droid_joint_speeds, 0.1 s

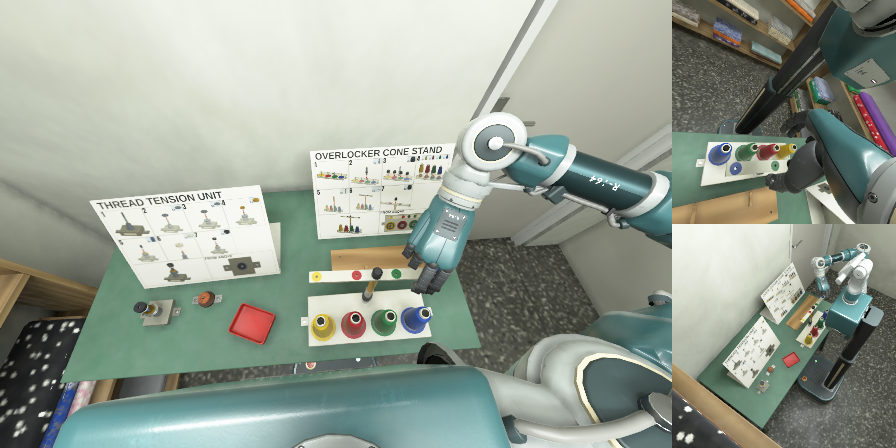R joints 69 74 -71 133 -58 93 91, 256 -190 338, 0 0 -100, -86 51 0, 69, tips 15 5 124, 24 89 125, 6 89 125, -10 40 66, -21 39 59. Torso joints 833. Base. Head -5 60. Camera 118 -11 758, 50 -4 -87, -9 -100 0

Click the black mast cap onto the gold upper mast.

[-0.03, 0.46, 0.08, -0.03, 0.10, 0.20, -0.43, 0.28, 0.000, 0.000, 0.000, 0.000, 0.000, 0.000, 0.000, 0.000, 0.000, 0.000, 0.000, 0.000, 0.000, 0.000, 0.000, 0.000, 0.000, 0.000, 0.00, 0.00, 0.00]
